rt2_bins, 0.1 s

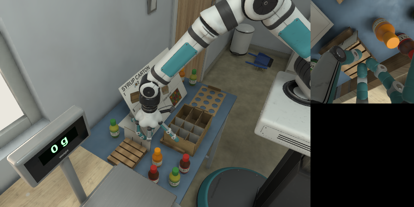R 524 324 138, -2 9 -100, 1 100 9, 12, tips 0 -14 147, 113 -36 129, 8 11 147, -9 12 147, -106 -34 136. Base. Camera 201 803 870, 38 -62 -69, -85 -53 1

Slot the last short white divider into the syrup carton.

0 143 125 124 128 128 128 235 128 128 128 128 128 128 128 128 128 128 128 128 128 128 128 128 128 128
